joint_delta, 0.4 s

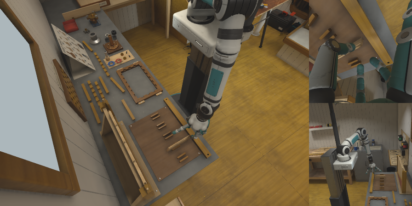R joints -60 63 104 -46 12 15, 331 399 113, 17 -1 -99, 0 100 -1, 46, tips 0 -31 146, 112 -36 130, 18 25 147, -18 25 147, -112 -36 130. Torso joints 984. Base. Camera 689 614 993, -25 -48 -84, -86 51 -3

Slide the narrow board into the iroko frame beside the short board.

R506529474489497505496t500503500i501499499m498497500r502497500l499500499 B500500500
